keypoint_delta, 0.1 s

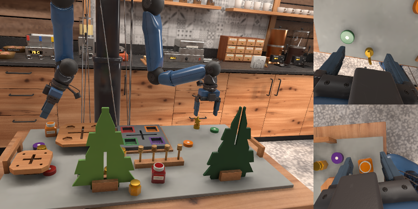R -456 419 959, -45 88 -16, -34 0 94, 66. L 279 426 1104, 0 100 0, -98 0 -22, 94. Base. Camera 541, 3 34 94, 100 -8 0

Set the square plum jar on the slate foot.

R507503501 L501499494502501495501500500 B500500500
